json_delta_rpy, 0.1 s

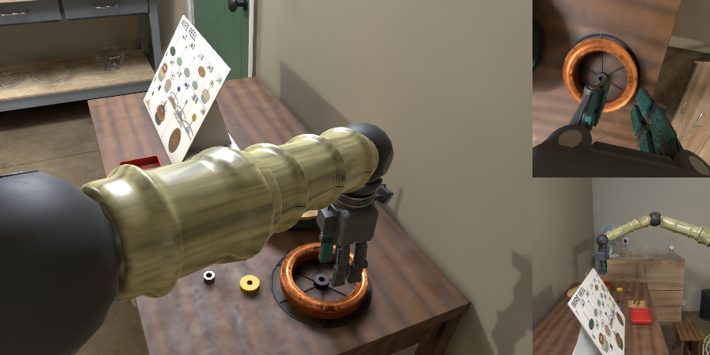R 848 -556 115, 1 0 -100, -50 -87 0, 45. Camera 359 -819 697, 59 54 -60, 70 -72 4

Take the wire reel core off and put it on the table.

{"arm": {"position": {"x": 9.4, "y": 13.4, "z": 14.7}, "grip": 0.43}}
